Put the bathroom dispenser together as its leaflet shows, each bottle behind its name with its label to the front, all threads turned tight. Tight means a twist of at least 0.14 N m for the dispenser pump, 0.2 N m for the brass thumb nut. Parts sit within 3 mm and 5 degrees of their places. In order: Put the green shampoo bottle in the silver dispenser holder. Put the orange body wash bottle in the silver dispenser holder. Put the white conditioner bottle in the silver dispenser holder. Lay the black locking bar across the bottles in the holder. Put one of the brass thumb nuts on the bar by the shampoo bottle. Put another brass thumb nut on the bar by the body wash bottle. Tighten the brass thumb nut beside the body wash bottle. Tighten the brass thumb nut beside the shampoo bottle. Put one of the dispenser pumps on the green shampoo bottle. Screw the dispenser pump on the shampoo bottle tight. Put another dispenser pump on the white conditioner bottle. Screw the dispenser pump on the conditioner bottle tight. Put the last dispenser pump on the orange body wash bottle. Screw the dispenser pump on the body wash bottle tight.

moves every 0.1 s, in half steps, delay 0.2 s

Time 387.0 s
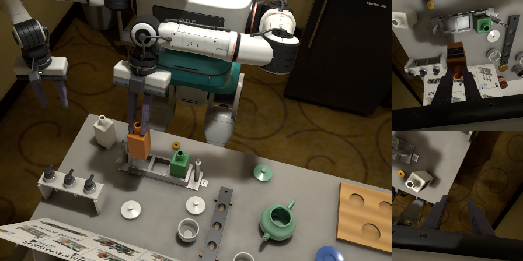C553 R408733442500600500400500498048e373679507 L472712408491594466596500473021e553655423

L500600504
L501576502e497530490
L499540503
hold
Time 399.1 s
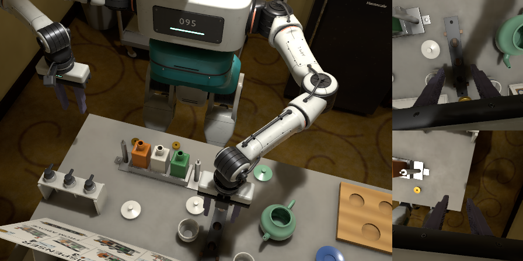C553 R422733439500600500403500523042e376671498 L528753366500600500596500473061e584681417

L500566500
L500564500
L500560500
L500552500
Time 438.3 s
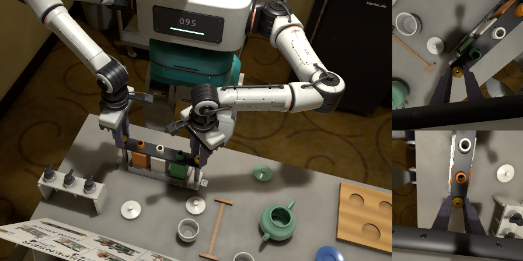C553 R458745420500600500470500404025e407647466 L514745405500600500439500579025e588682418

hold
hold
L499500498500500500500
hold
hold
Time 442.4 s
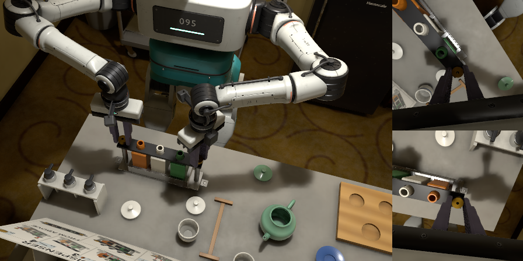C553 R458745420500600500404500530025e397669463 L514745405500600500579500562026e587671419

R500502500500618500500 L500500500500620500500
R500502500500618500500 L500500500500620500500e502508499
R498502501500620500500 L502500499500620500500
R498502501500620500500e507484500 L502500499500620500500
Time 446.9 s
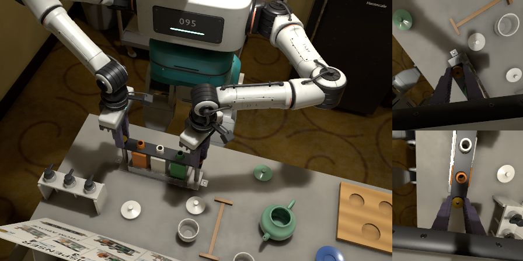C553 R458745420500600500471500404026e406648466 L514745405500600500440500420025e588678418

L500500500500606500500e500502500
L500500500500612500500
L500500500500612500500
L500500500500610500500
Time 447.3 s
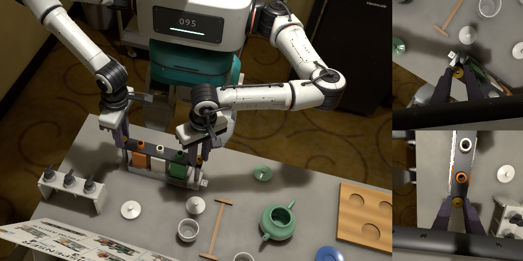C553 R458745420500600500471500404026e406648466 L514745405500600500413500452027e588679418

L501500502500612500500e500500500
L501502502500608500500
L502502499500588500500
L502502499502560499500
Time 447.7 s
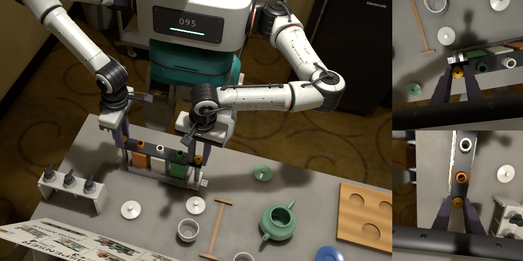C553 R458745420500600500471500404026e406648466 L514745405500600500405500531026e588680418

L502500499502532499500
hold
hold
hold
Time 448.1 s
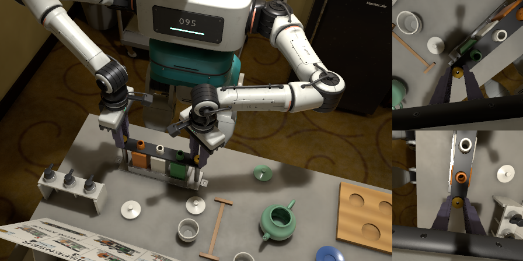C553 R458745420500600500471500404026e406648466 L514745405500600500437500577025e588681418

R500500500500500500516 L502500499500502500517
hold
hold
hold
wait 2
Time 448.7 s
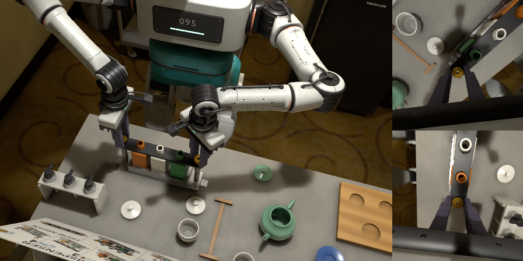C553 R458745420500600500471500404029e406648466 L514745405500600500438500578029e588681418

hold
hold
R500476500 L500476500
R498456497500494500500 L506454499498498501500
R489464476500460500500 L539460491498490501500
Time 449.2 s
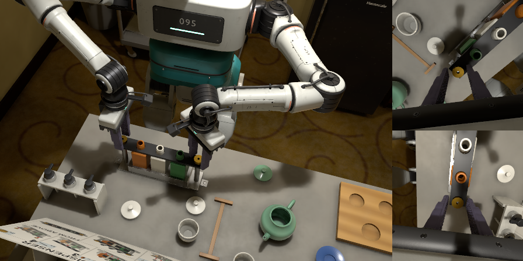C553 R458745420500600500471500404042e406648466 L514745405500600500438500579042e588681418

R477486456500424500500 L576480484500480500500e565488525
R472498443501408502500e496530481 L600490477502476499500
R471498441500404500500e500530479 L606488476502474499500
R472496443500402500500 L609486477500472500500
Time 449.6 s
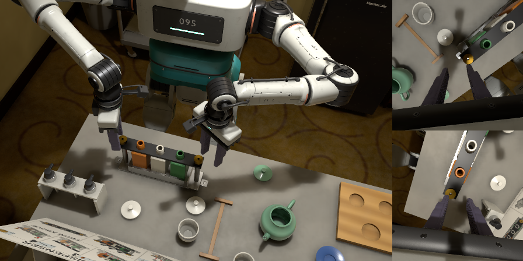C553 R455739414500600500509500400042e405649467 L525738402499600500431500572042e595678421

R470496444498402501503 L609488477500472500500
R470498444498404501500 L609488477501474497500
R470498444498404501500 L604488477501474497500
R472498443500402500500 L588490480501478497500
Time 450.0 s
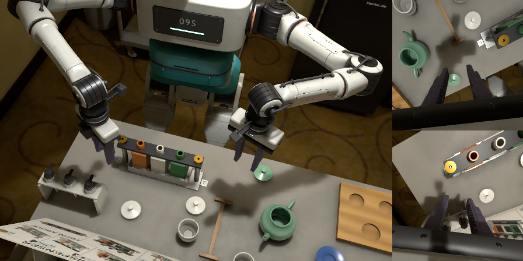C553 R448738401500600500573500431042e405657462 L549735397499600500417499556042e613679431

R472496443500404500500 L565494485500484500500
R472496447497410499500 L534496492500492500500
R476498454497420499500
R484500472498452501500
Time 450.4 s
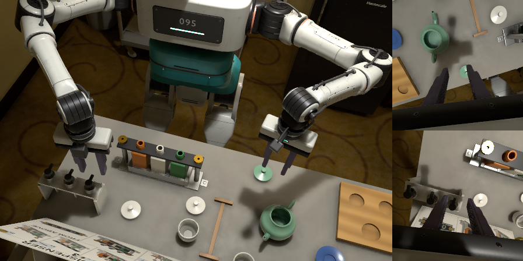C553 R442737389500600501600500496045e408664456 L566733393499600500410499544042e623680439

R494500490498482501500
hold
hold
R500520500500502500500
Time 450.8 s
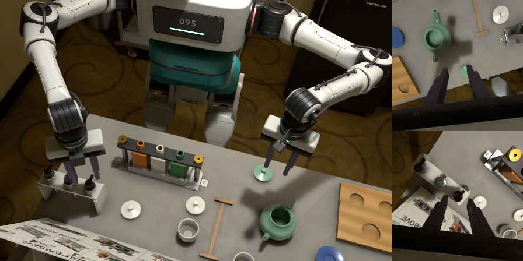C553 R439737384500600500597500526045e410667454 L566733393500600500410500543042e623680439

R500540500e500512496
R500552500e500514496
R503552501500502500500
R503548501
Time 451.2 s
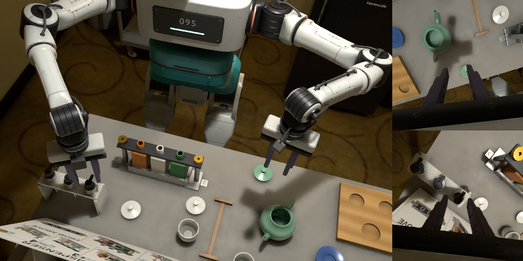C553 R439743384500600500597500525045e410668453 L566733393500600500410500544042e623680439

R502538499
R500522500
hold
hold
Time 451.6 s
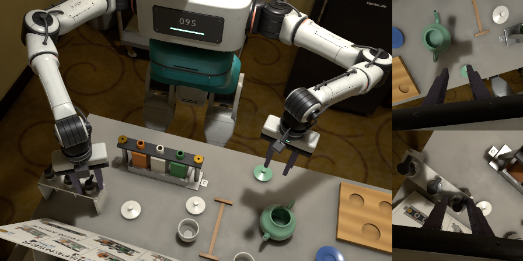C553 R439752384500600500597500524045e410672452 L566733393500600500410500544042e623680439

R500500500500500500460
R500500500500500500460
R500500500500500500460
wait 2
R500500500500500500469
R500494500500494500500
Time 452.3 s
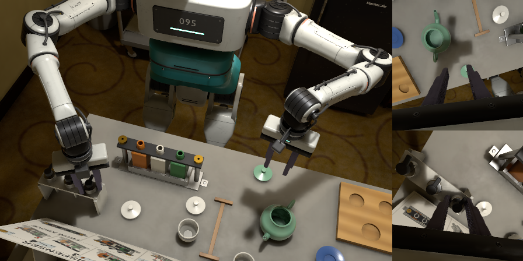C553 R439752384500600500597500524031e410672452 L566733393500600500410500544042e623680439

R500464500500468500500
R500430500500440500500
R500404500500418500500
R500394500500404500500
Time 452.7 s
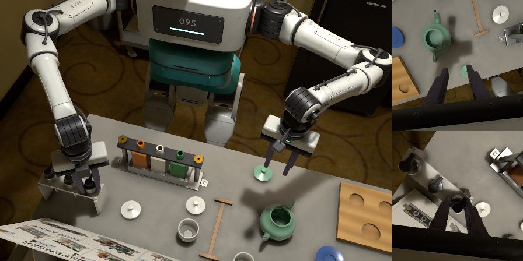C553 R439749384500600500594500534031e410671453 L566733393500600500410500544042e623680439

R505394501500400500500
R515402505503400501500
R537426516501398502500
R561454525500398500500
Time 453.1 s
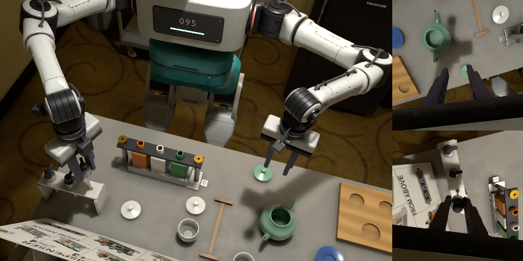C553 R440727384500600499552500586031e411664454 L566733393500600500410500544042e623680439

R582480534500398500500e519484496
R596496539503400501500
R605502541503400501500
R606502543502398499500
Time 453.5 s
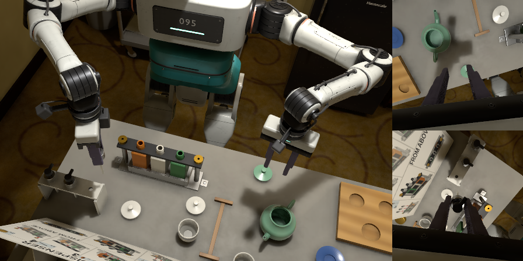C553 R449716388500600499487501599031e415659454 L566733393500600500410500544042e623680439

R606502543501398497500
R606504543501400497500
R605504541500400500500
R600502542500404500500e556498484
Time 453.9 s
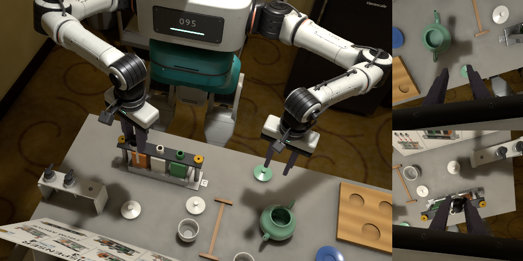C553 R475716398500600500416500555031e422659451 L566733393500600500410500544042e623680439

R584500534502418499500
R564500528502438499500
R536502514499466498500
R511502503499488498500
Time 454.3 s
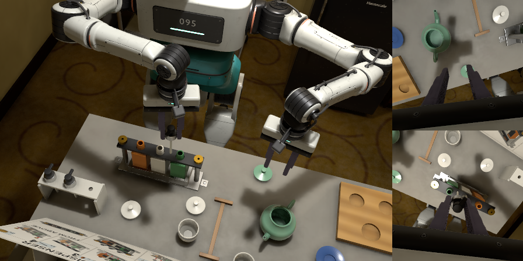C553 R496717407499600500401499488031e434660447 L566733393500600500410500544042e623680439

R500500500
hold
R500504500
R500522500
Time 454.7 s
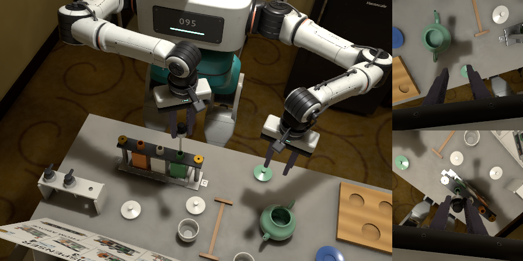C553 R500717408500600500404500472031e436660446 L566733393500600500410500544042e623680439

R500544500
R499566498
R500580500
R500582500
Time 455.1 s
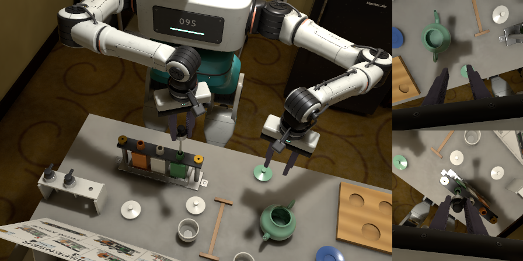C553 R501722409500600500404500472031e436663445 L566733393500600500410500544042e623680439

R500570500
R500550500
R500532500
R500514500
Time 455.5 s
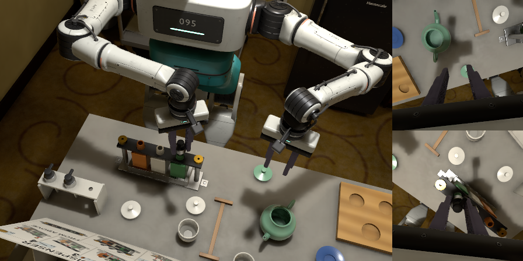C553 R500737409500600500404500472031e434671443 L566733393500600500410500544042e623680439

R500504500
hold
hold
R500502500500546500500
R500504500500592500500e502482503
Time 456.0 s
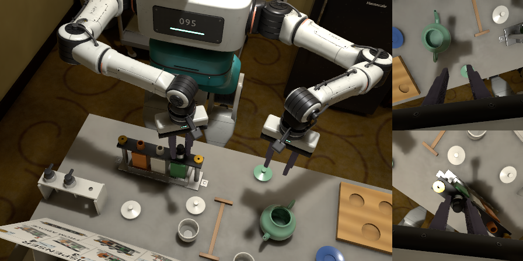C553 R501742408500600500404500472031e434673443 L566733393500600500410500544042e623680439

R500504500500610500500
R500502500500612500500
R500502500500614500500
R500502500500614500500
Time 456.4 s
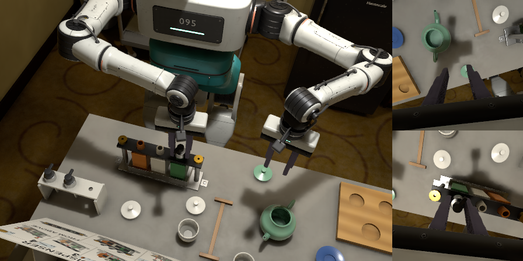C553 R500742408500600500401500515031e434670443 L566733393500600500410500544042e623680439

R500502500500614500500
R500502500500612500500
R500502500500612500500
R500502500500612500500e507478505
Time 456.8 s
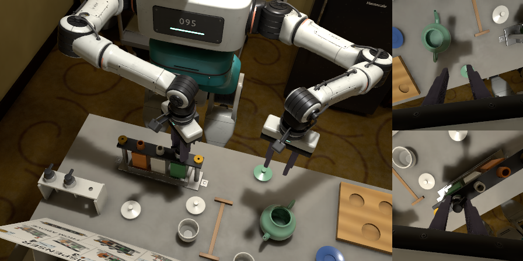C553 R500742409500600500455500589031e435668444 L566733393500600500410500544042e623680439

R500502500500612500500
R500502500500612500500
R500502500500612500500
R500502500500612500500
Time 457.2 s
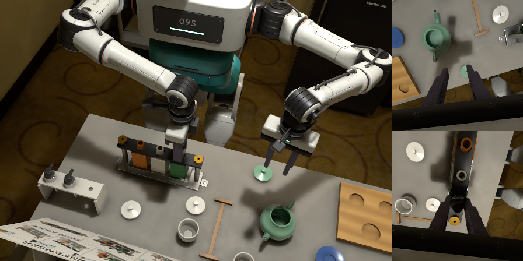C553 R500743409500600500537500593031e436664445 L566733393500600500410500544042e623680439

R500502500500612500500
R500502500500612500500e514472508
R500502500500610500500
R500502500500610500500
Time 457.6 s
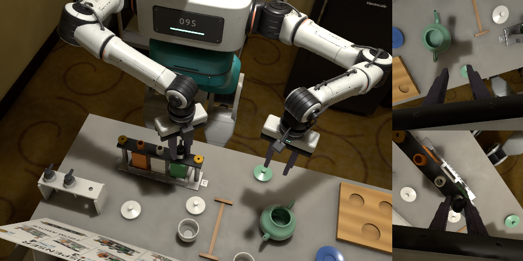C553 R500743409500600500594500534031e437660446 L566733393500600500410500544042e623680439

R500502500500612500500
R500502500500612500500
R500502500501612502500
R500502500501612502500
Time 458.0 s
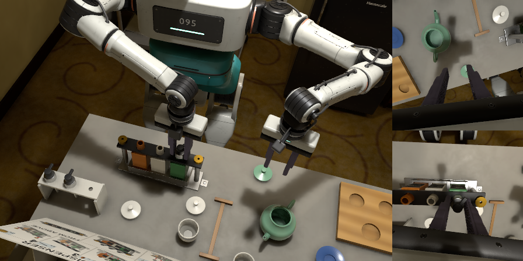C553 R500743409501600500588500453031e440654448 L566733393500600500410500544042e623680439

R500500500500612500500
R500500500500608500500
R500500500500586500500
R500500500501558502517
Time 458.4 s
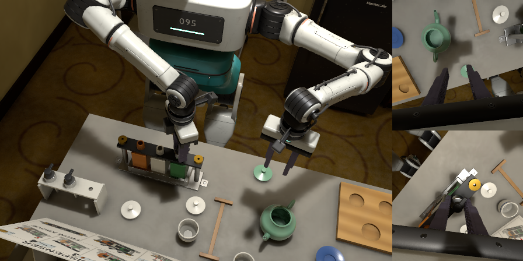C553 R501743409500600500524500403031e444649450 L566733393500600500410500544042e623680439

R500500500500530500500
R500500500500510500500
hold
R500494500
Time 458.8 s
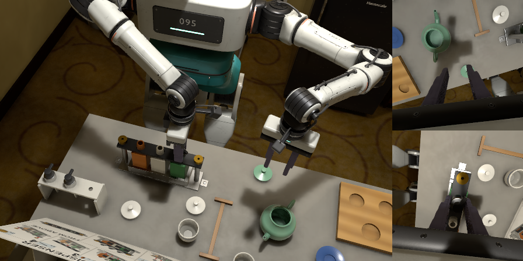C553 R501743409500600500477500403034e447646452 L566733393500600500410500544042e623680439

R500466500
R499438498500492500500
R500444500500452500500
R500468500500410500500
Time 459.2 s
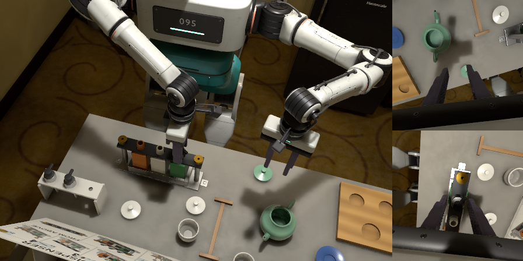C553 R500740409500600500477500403048e446645453 L566733393500600500410500544042e623680439

R500488500500388500500
R500498500500384500500
R500500500500384500500e486524487
R500500500500386500500
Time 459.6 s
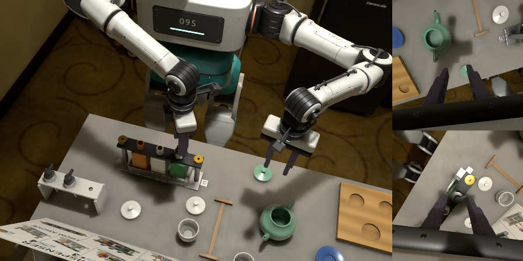C553 R500732409500600500533500405048e442646453 L566733393500600500410500544042e623680439

R500500500500386500500
R500502500500386500500
R499500498500386500500
R499500498500384500500
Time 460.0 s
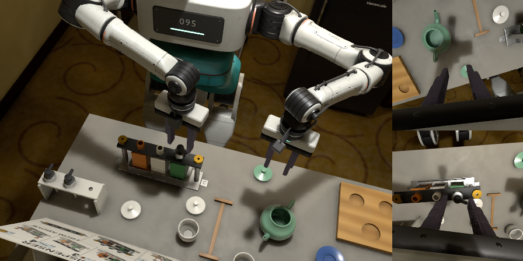C553 R500731409500600500593500464048e439651450 L566733393500600500410500544042e623680439

R500500500500384500500
R500502500500386500500e494516494
R500500500500386500500
R501500502500384500500
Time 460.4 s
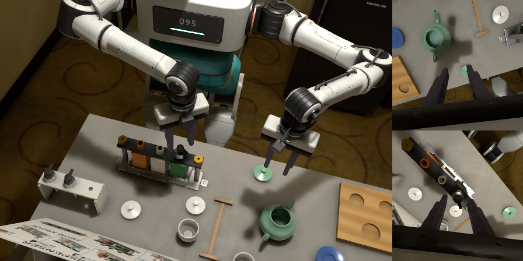C553 R500731409500600500588500548048e437657447 L566733393500600500410500544042e623680439

R500500500500384500500
R500500500500386500500
R500500500500386500500
R500502500500384500500
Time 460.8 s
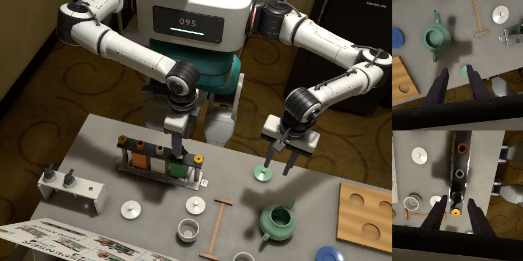C553 R500732409500600500521500598048e435661446 L566733393500600500410500544042e623680439

R500500500500384500500
R500500500500386500500e500512496
R500500500501386502500
R500500500501384502500
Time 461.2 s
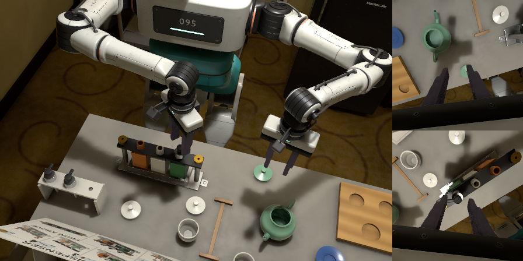C553 R500732409500600500439501579048e434666445 L566733393500600500410500544042e623680439

R502500499500384500500
R500500500500386500500
R500500500500386500500
R500500500500388500500
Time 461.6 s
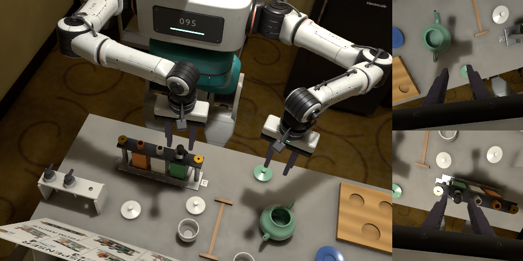C553 R500731409500600500400500505048e434669444 L566733393500600500410500544042e623680439

R500502500500410500500e502502499
R500500500500438500500
R500500500500468500500
R500500500
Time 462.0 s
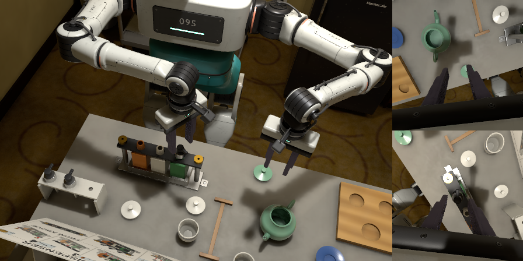C553 R500732409500600500422500437048e434671443 L566733393500600500410500544042e623680439

hold
hold
R500522500
R500544500
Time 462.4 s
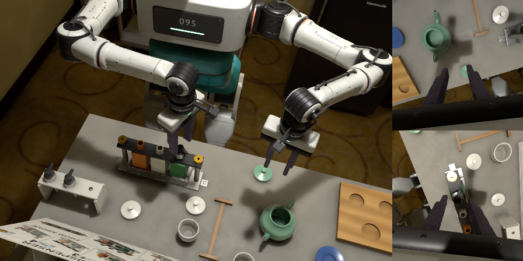C553 R500732409500600500437500423048e434671443 L566733393500600500410500544042e623680439

R500554500
R500548500500500500460
R500530500500500500460
R500510500500500500460
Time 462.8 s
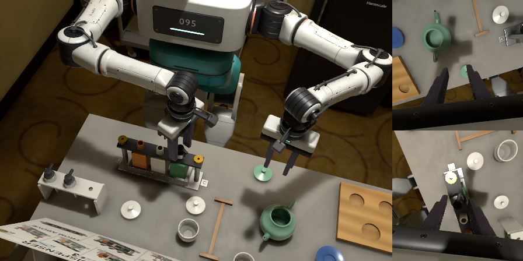C553 R500739409500600500436500423048e434675443 L566733393500600500410500544042e623680439

hold
R500498500500500500469
hold
R500498500500508500500
R500500500500548500500
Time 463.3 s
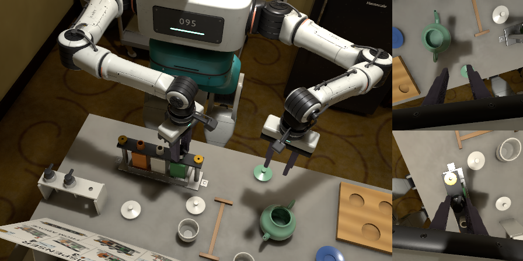C553 R500743409500600500436500423031e433677442 L566733393500600500410500544042e623680439

R500500500500592500500
R500500500500612500500
R500500500500614500500
R500500500500616500500
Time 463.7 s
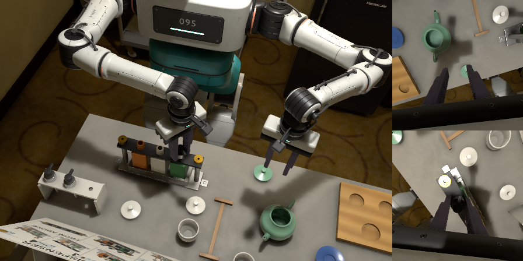C553 R500743409500600500414500450031e433676442 L566733393500600500410500544042e623680439

R500500500500616500500
R500500500500616500500
R500500500500616500500e504480502
R500500500500616500500
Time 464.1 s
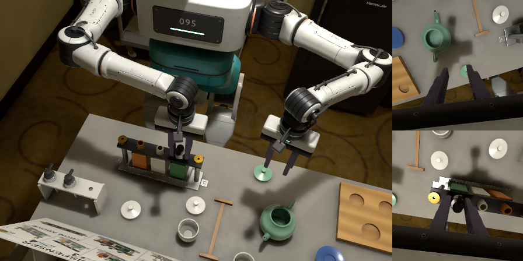C553 R500743409500600500406500533031e433675443 L566733393500600500410500544042e623680439

R500500500500616500500
R500500500500616500500
R500500500500614500500
R500500500500614500500
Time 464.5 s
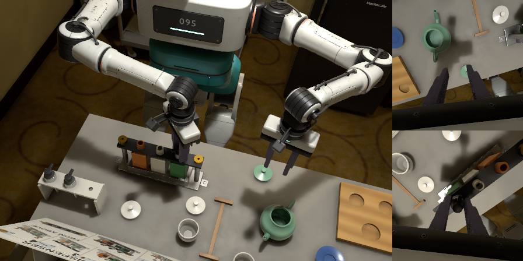C553 R500743409500600500465500594031e434671443 L566733393500600500410500544042e623680439

R500500500500616500500
R500500500500616500500
R500500500500616500500
R500500500500616500500
